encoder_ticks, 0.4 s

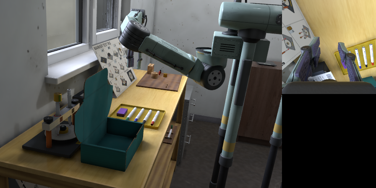R joints -33 113 74 110 -117 -97 31, 601 -194 191, 0 1 -100, -92 38 1, 42. Torso joints 615. Base. Camera 235 1219 521, 21 -93 -32, -97 -24 7
1668,3331,2888,3302,714,950,2399,42,615,0,0,2048

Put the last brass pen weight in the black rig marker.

1852,3300,2940,3251,767,967,2285,42,616,0,0,2048
